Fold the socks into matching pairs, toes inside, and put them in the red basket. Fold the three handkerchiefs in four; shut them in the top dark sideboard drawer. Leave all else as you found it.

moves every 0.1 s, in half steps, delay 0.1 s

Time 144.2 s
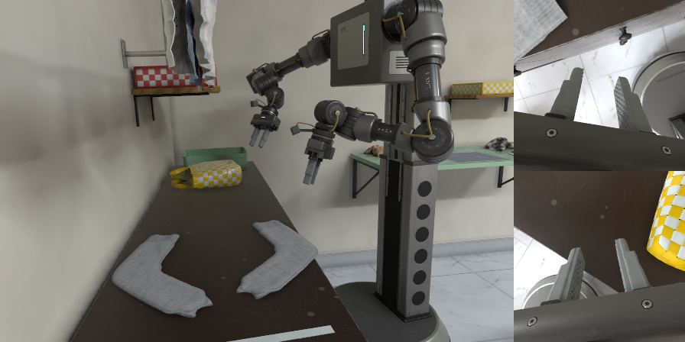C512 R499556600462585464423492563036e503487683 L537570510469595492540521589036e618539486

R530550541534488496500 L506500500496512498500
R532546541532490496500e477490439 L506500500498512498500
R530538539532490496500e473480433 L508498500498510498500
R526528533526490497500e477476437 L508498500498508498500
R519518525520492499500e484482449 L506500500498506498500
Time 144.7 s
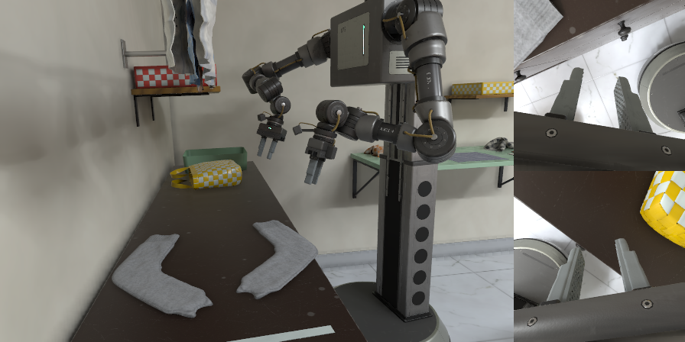C512 R506566608466592482417480553036e499485672 L539570510470595492548522585036e619539486

R511508516512496499500
hold
hold
L498498500
R500500498
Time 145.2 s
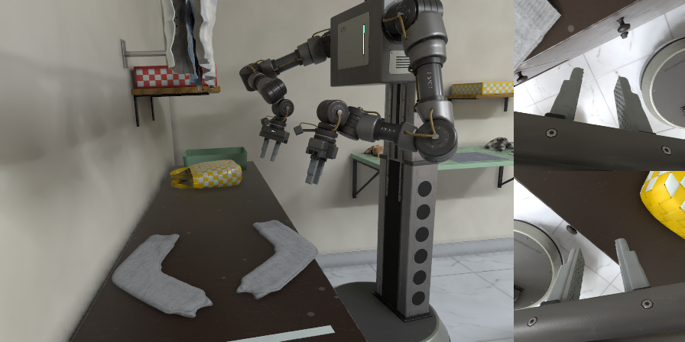C512 R508569612467594490415476547036e497483665 L540570510471595492550523583036e619539486

hold
R504502494498498498500 L502500500
R511504485496496496500
R519506475496492494500
R526508463494488492500 L500500500
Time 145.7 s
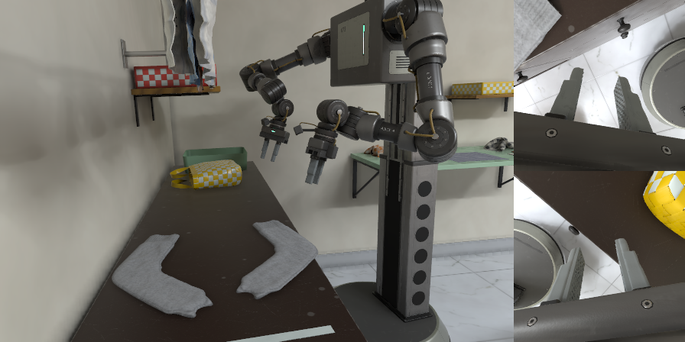C512 R510569610469594488414478546036e497484665 L539570510471595492550523583036e619539486

R534510452490486492500e514536503
R539510442486484491500e519544511
R545506436484480491500e520546509
R545502428480478491500e525546511
R544498420476476491500e531550513
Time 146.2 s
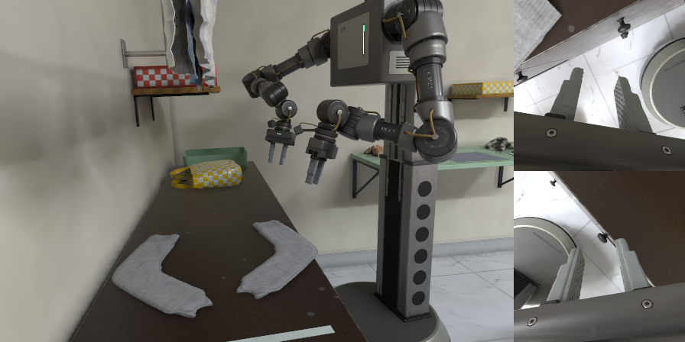C512 R519571596479594475407489535036e501494666 L539570510471595492550523583036e619539486

R542492412474476493500e533556514
R536484408470476497500e539560516
R528476409468476502500e545564520
R516470413466478506500e551564524
R502464418464482510500e557566523
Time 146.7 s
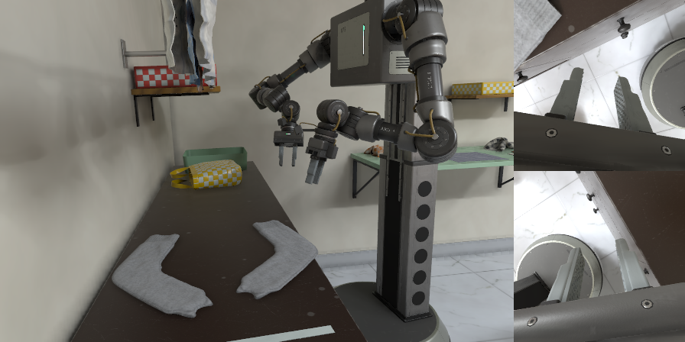C512 R527569577489587453402497519036e508505668 L539570510471595492550523583036e619539486

R487462429465486516500e561564525 L500500502
R469460439467490522500e565562527
R452460456471496527500e571560529
R437462473473500531500e575558528 L500500500
R427464489482506537500e579558522
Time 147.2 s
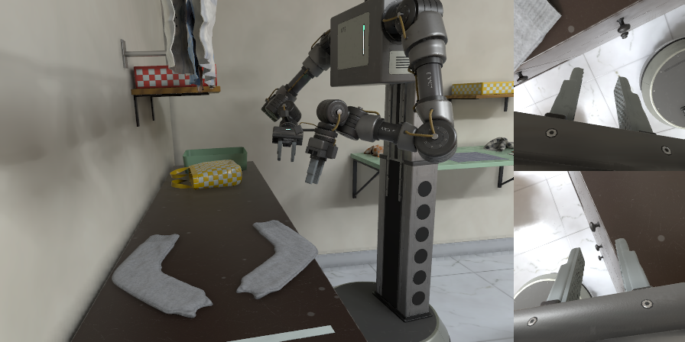C512 R521559559483568428402485509036e526523674 L539570510471595492550523583036e619539486

R424460500492512542500e588562502
R428456511508518542500e597568477
R434464533520524537500e606568463
R443480561529526527500e610564461
R454502586537526516500e612554463
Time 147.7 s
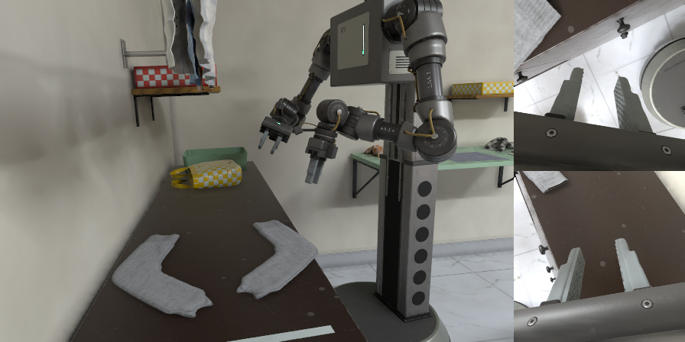C512 R505550561457559432412456518036e544535672 L539570510471595492550523583036e619539486

R467518604540524504500e610544463
R485534615542520494500e607534467
R504542622541516488500e597524473
R522548623541512482500e585516480
R532546615537508478500e573508486
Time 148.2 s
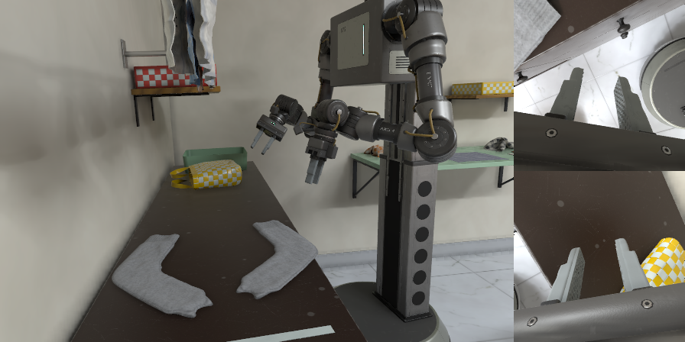C512 R500557589447577465415449515036e576546661 L539570510471595492550523583036e619539486

R541546606533506474500
R547542594527502475500 L500500500
R548536580523502477500
R545530564519500479500e540500492
R536520548513500483500
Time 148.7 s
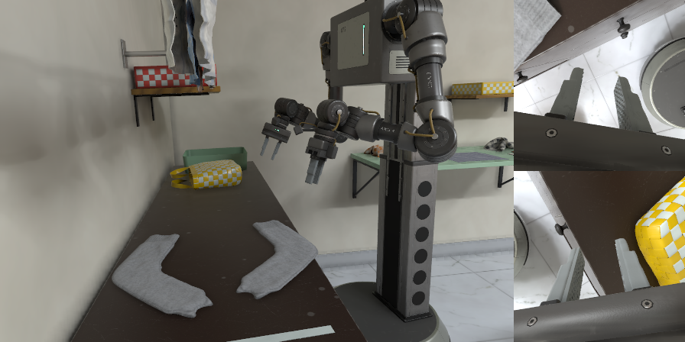C512 R511567612464592487407464507036e591547658 L539570510471595492550523583036e619539486

R526514533507500488500
R515506515
hold
R500500502502500500500
hold
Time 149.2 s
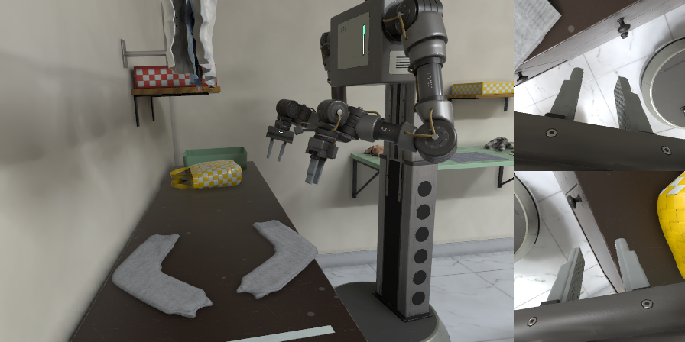C512 R515570617470595491405470505036e595547657 L539570510471595492550523583036e619539486

hold
hold
B500500503
B501500509
B501500518
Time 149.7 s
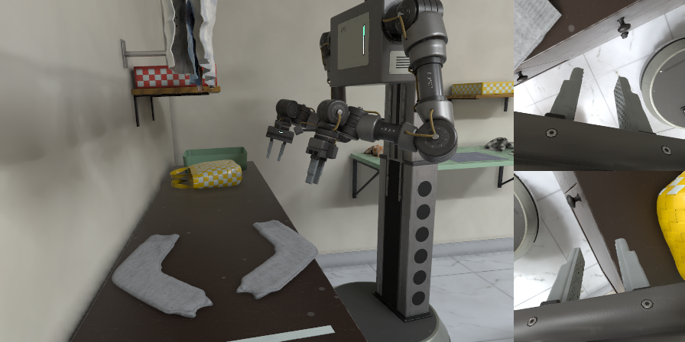C512 R515570616470595491405470504036e593547657 L540570509471595492549523584036e620539486

B501500527
R500500498 L502500498 B500500535
R502500498 B501500542
R502500498 B501500548
B502500555
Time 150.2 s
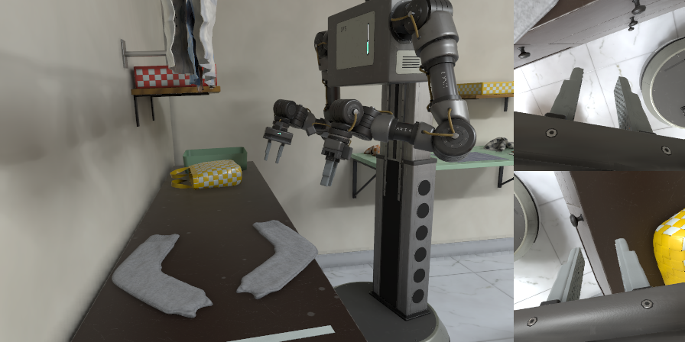C512 R512570604471595488405470493036e587547654 L550570500472595488539523589036e630539486

B502500560
L500500498 B502500566
B501500571
R502498499 B502500575
B502500579
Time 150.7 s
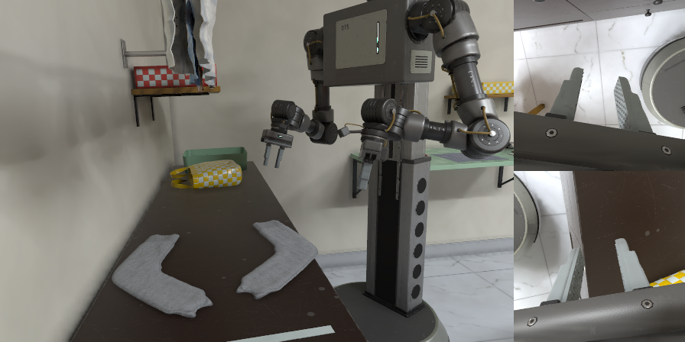C512 R512570578475595481409470471036e573547645 L573570486475595482517523596036e654539491

B502500581
L500500500 B502500584
R500500500 B503500586
B502500584
B502500585
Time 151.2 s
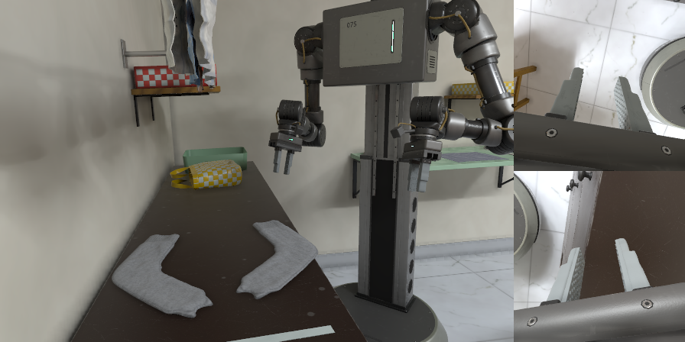C512 R522570542483595474424470442036e556547624 L611570476483595475484522596036e687539510

B502500584
B502500581
B502500579
B502500576
B502500571
